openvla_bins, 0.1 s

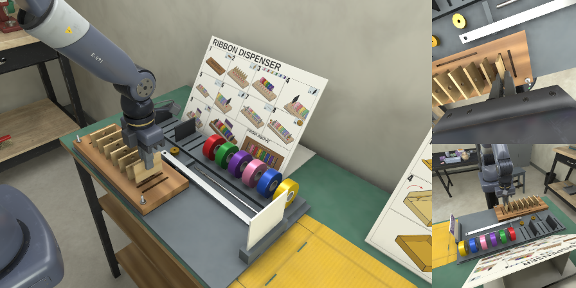R -172 47 819, -1 79 61, 69 44 -57, 6. Base. Camera 637, 1 -79 -61

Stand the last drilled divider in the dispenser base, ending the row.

128 129 129 128 128 128 0 128 128 128
